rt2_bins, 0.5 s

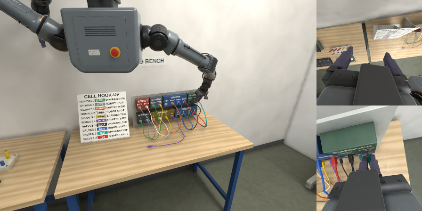R 520 -589 215, 49 18 -85, 34 -94 0, 13. L 242 438 684, 10 -1 -99, 2 -100 2, 94. Base. Camera -849 -264 714, 93 2 -38, 2 -100 0

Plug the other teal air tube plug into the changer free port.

0 137 131 128 128 128 128 255 128 128 128 128 128 128 0 128 128 128
